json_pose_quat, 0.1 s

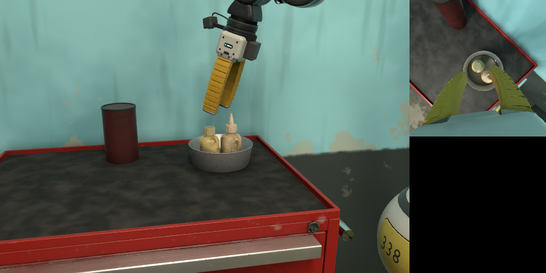R 419 -309 138, 25 -18 -95, -58 -82 0, 56. Camera 583 487 313, -16 -94 -29, -99 17 -1
{"arm": {"position": [0.419, -0.309, 0.138], "rotation": [0.047, 0.941, -0.300, 0.147], "gripper": 0.056}}

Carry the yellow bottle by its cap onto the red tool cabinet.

{"arm": {"position": [0.419, -0.309, 0.137], "rotation": [0.048, 0.942, -0.299, 0.148], "gripper": 0.055}}
